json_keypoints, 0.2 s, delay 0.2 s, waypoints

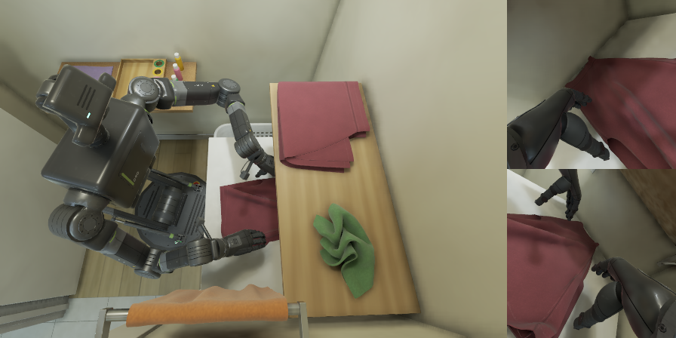R 510 -144 78, 29 1 -96, 76 61 24, 96, tips 15 -10 124, 21 103 125, 4 103 126, -13 104 122, -27 99 105. L 541 127 62, 1 -5 -100, -100 3 -2, 96, tips 15 9 124, 21 -103 125, 4 -103 126, -13 -104 122, -28 -102 103. Base. Camera 529 -230 987, -7 38 -92, 97 23 3
{"right": {"points": [474.6, -144.5, 192.6, 465.8, -178.9, 64.1, 553.6, -108.3, 91.6], "thumb": [14.6, -9.6, 123.6], "index": [21.1, 103.4, 125.0], "middle": [4.3, 103.0, 125.5], "ring": [-12.8, 103.8, 121.7], "little": [-27.3, 99.2, 105.0]}, "left": {"points": [539.6, 132.0, 182.1, 483.4, 128.3, 61.3, 599.4, 124.9, 63.2], "thumb": [15.0, 9.2, 124.0], "index": [21.4, -103.0, 125.1], "middle": [3.8, -103.2, 125.6], "ring": [-12.7, -103.8, 121.8], "little": [-28.4, -102.3, 103.4]}, "base": [0.0, 0.0, 0.000]}

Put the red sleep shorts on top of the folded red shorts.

{"right": {"points": [504.6, -118.5, 192.2, 494.7, -151.8, 63.7, 582.5, -81.5, 90.6], "thumb": [15.5, -9.2, 124.4], "index": [21.1, 103.6, 124.6], "middle": [4.4, 103.2, 125.5], "ring": [-12.7, 104.0, 121.7], "little": [-28.0, 102.2, 103.2]}, "left": {"points": [538.6, 126.1, 178.4, 482.7, 121.1, 57.4, 598.6, 115.3, 59.8], "thumb": [15.1, 8.5, 124.7], "index": [21.3, -102.0, 125.1], "middle": [3.8, -103.4, 125.6], "ring": [-12.6, -104.0, 121.8], "little": [-28.1, -101.8, 103.6]}, "base": [0.1, 0.1, 0.000]}
